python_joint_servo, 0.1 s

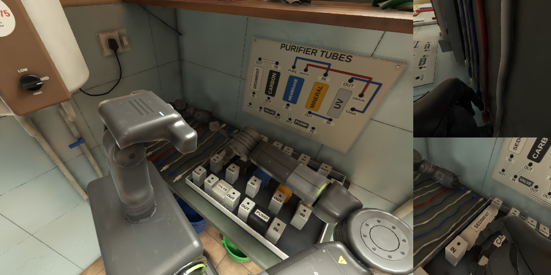R joints 115 19 -87 113 -99 61 -99, 378 117 1056, -17 31 -94, 88 48 0, 30, tips 15 25 124, 24 69 126, 6 69 125, -10 41 66, -21 39 60. L joints 71 80 -76 78 145 -33 -135, 582 512 911, 81 20 -55, -24 97 0, 13, tips 15 -27 124, 15 -66 125, 6 -44 75, -10 -40 66, -21 -39 59. Torso joints 237. Base. Camera 28 -249 1569, 43 63 -65, 82 -57 0
right.servo_j([2.007, 0.329, -1.516, 1.980, -1.734, 1.069, -1.725])
right.gripper.move(0.030)
right.move_thumb(0.015, 0.025, 0.124)
right.move_index(0.024, 0.069, 0.126)
right.move_middle(0.006, 0.069, 0.125)
right.move_ring(-0.010, 0.041, 0.066)
right.move_little(-0.021, 0.039, 0.060)
left.servo_j([1.248, 1.395, -1.326, 1.360, 2.531, -0.571, -2.362])
left.gripper.move(0.013)
left.move_thumb(0.015, -0.027, 0.124)
left.move_index(0.015, -0.066, 0.125)
left.move_middle(0.006, -0.044, 0.075)
left.move_ring(-0.010, -0.040, 0.066)
left.move_little(-0.021, -0.039, 0.059)
torso.move(0.237)
base.move(0.000, 0.000, 0.000)

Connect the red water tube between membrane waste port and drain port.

right.gripper.move(0.029)
right.move_thumb(0.015, 0.024, 0.124)
right.move_index(0.024, 0.068, 0.125)
left.servo_j([1.236, 1.392, -1.324, 1.356, 2.542, -0.567, -2.376])
left.move_thumb(0.015, -0.027, 0.125)
left.move_index(0.015, -0.066, 0.126)
